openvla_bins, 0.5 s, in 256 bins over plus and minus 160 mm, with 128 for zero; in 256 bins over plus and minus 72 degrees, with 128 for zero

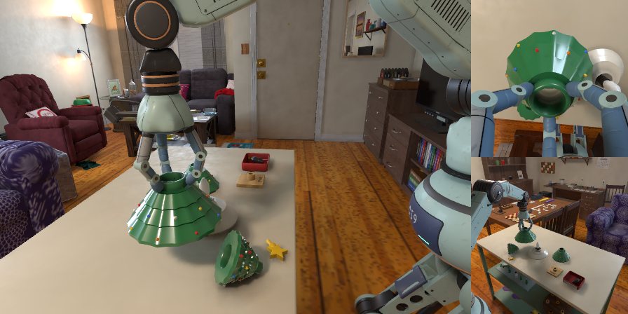R -115 36 510, 3 94 34, 56 -30 78, 47, tips 0 -32 146, 28 16 146, -27 16 146. Base. Camera 1176, -3 -94 -34

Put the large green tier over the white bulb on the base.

148 71 193 128 128 128 58 128 128 128 128 128 128 128 128 128 128 128 128
